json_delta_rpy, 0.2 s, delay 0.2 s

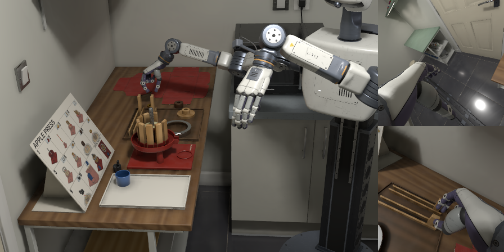R 122 -864 134, 22 13 -97, 51 -86 0, 23, tips 15 28 124, 24 66 125, 6 66 125, -10 40 66, -21 39 60. L 621 -71 417, 0 0 -100, -100 0 0, 96, tips 15 12 123, 21 -106 124, 4 -106 125, -13 -107 122, -28 -104 102. Base. Camera 1753 583 1059, -71 -54 -46, -59 81 -4

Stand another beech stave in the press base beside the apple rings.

{"right": {"position": {"x": 0.7, "y": -0.4, "z": -8.6}}}
